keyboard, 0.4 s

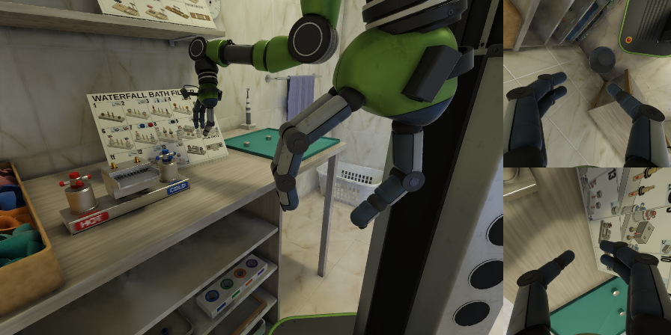R -171 169 811, -27 95 18, -48 -29 82, 37, tips 0 -27 145, 12 27 146, -12 27 146. L 68 112 197, -38 93 -1, 93 38 5, 60, tips 0 39 145, 12 -38 146, -12 -38 146. Base. Camera 314, -1 36 93, 100 2 0

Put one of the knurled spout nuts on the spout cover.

R> d51 f19 w88 i4 q36 l12 x2 thumb 0 1 0 index 0 -1 -1 middle 0 -2 -1
